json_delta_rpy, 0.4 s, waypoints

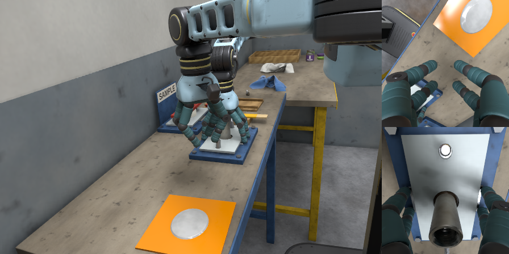R 392 68 33, 0 0 -100, -99 11 0, 105, tips 19 -60 133, 19 61 133, -19 61 133, -19 -60 133. L 393 302 134, 0 -1 -100, 82 58 -1, 23, tips 19 20 131, 19 -20 131, -19 -20 131, -19 20 131. Base. Camera 235 839 378, 30 -88 -37, -95 -28 -10

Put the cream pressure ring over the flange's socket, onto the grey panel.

{"right": {"position": {"x": 0.2, "y": -0.2, "z": 21.4}, "grip": 0.93, "thumb": {"thumb_x": 0.0, "thumb_y": 0.8, "thumb_z": -0.7}, "index": {"index_x": 0.0, "index_y": -0.8, "index_z": -0.5}, "middle": {"middle_x": 0.0, "middle_y": -1.0, "middle_z": -0.5}, "ring": {"ring_x": 0.0, "ring_y": 1.0, "ring_z": -0.6}}, "left": {"position": {"x": -0.2, "y": -0.2, "z": 0.1}, "thumb": {"thumb_x": 0.0, "thumb_y": -0.3, "thumb_z": 0.5}, "index": {"index_x": 0.0, "index_y": -0.3, "index_z": 0.1}, "middle": {"middle_x": 0.0, "middle_y": -0.4, "middle_z": 0.1}, "ring": {"ring_x": 0.0, "ring_y": 0.1, "ring_z": -0.1}}}
